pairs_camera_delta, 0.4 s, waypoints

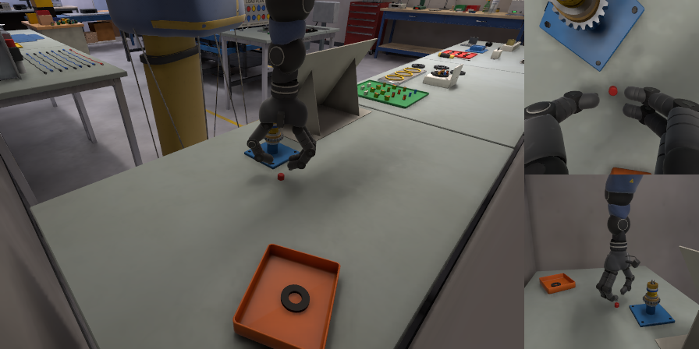R 47 -27 730, -1 83 56, 98 12 -16, 36, tips 0 -30 158, 15 28 160, -15 29 160. Base. Camera 425, 0 -83 -55

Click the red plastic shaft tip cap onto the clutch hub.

position x=+0 y=+30 z=+19 grip=-13 thumb thumb_x=+0 thumb_y=+5 thumb_z=+0 index index_x=+0 index_y=-6 index_z=+0 middle middle_x=+0 middle_y=-6 middle_z=+0 | base forward=+0 left=+0 turn_left=+0.0
